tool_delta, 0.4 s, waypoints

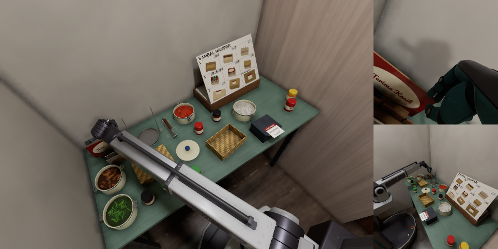R -487 702 533, -4 99 11, -51 -12 85, 11, tips 15 35 122, 24 60 122, 7 60 123, -8 31 78, -18 32 70. Base. Camera 847, -8 77 63, 99 11 0

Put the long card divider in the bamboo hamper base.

R473488546497498499501t500500500i500500500m500500500r500500500l500501500 B500500500
